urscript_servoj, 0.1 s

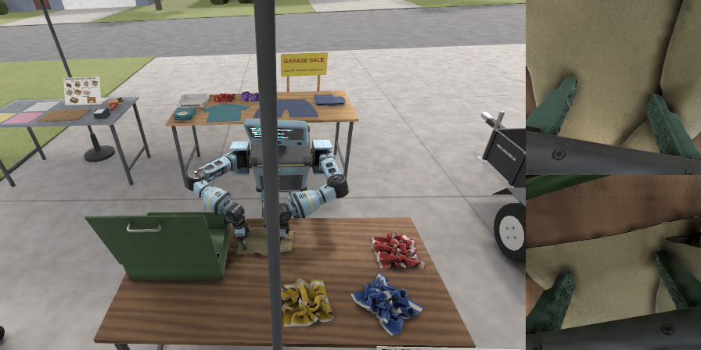R joints 131 44 -110 103 -81 68 -35, 515 -193 15, -2 16 -99, -100 -1 1, 81. L joints 129 12 -107 87 -79 67 -17, 515 -18 15, -1 -15 -99, -100 0 1, 71. Torso joints 333. Base. Camera 1729 17 1265, -83 -6 -56, -5 100 -5
servoj([2.2846, 0.7642, -1.9128, 1.7972, -1.4072, 1.1938, -0.6101]) # right
rq_move(66) # right
servoj([2.2513, 0.2013, -1.8674, 1.5270, -1.3824, 1.1665, -0.3012]) # left
rq_move(91) # left
set_torso([0.333])
set_base([0.000, 0.000, 0.0000])

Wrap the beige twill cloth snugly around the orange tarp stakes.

servoj([2.2759, 0.7601, -1.9155, 1.7872, -1.3989, 1.1951, -0.6187]) # right
rq_move(65) # right
servoj([2.2428, 0.1991, -1.8703, 1.5211, -1.3785, 1.1672, -0.3073]) # left
rq_move(87) # left
set_base([0.000, 0.000, 0.0001])
